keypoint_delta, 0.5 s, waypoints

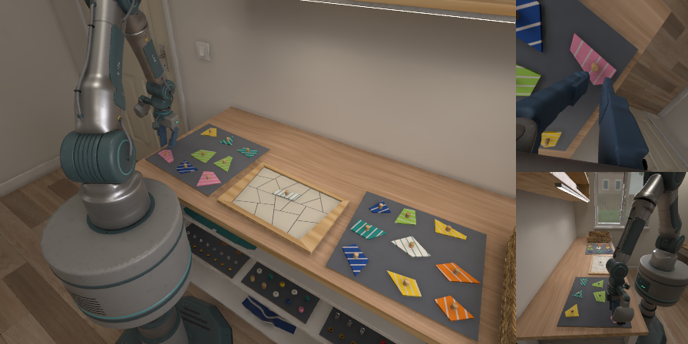R -389 683 1060, -15 99 6, -91 -16 39, 22. Base. Camera 1580, 0 62 78, 100 1 0

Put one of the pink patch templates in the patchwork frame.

R498520480500500499500500500
